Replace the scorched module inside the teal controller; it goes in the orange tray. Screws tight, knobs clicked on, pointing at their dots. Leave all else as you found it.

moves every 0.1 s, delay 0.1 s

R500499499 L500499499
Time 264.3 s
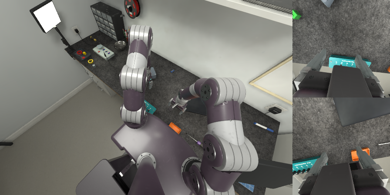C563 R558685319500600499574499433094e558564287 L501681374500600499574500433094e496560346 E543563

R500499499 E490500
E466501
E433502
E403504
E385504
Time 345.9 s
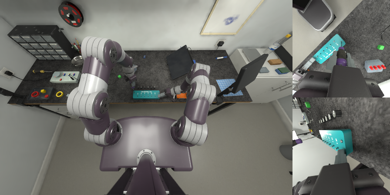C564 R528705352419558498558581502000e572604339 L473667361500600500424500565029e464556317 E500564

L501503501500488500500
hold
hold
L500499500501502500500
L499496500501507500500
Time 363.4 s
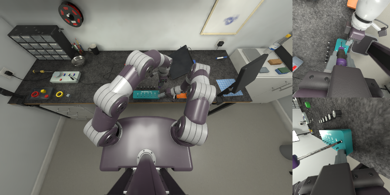C564 R528705352419558498558581502000e572604338 L531667362500600500531500405029e495570318 E500564

L498504500499444500500
L499504500499444499500
L499504499499443499500
L499504499499443499500
L499504499499443499500
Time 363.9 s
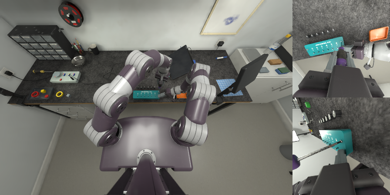C564 R528705352419558498558581502000e572604338 L530667362500600501598500481029e495570318 E500564

L499504499499443499500
L500504499499443499500
L500504499499442499500
L500504499500443499500
L500504499500444499500
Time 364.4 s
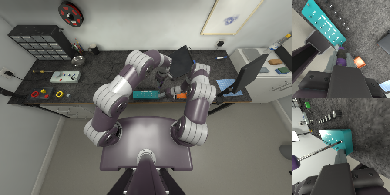C564 R528705352419558498558581502000e572604338 L530667361499600500563500578029e495570318 E500564

L500504500500443499500
L500504500500443499500
L500504500500443499500
L500504500500447499500
L500504500500467499500
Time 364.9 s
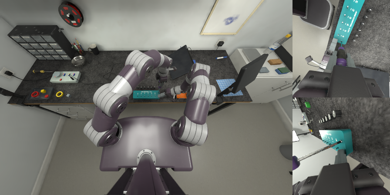C564 R528705352419558498558581502000e572604339 L530667361500600500463500593029e495570318 E500564

hold
hold
hold
L499500500500501500500
L499497500500506500500
L499496501500525500500
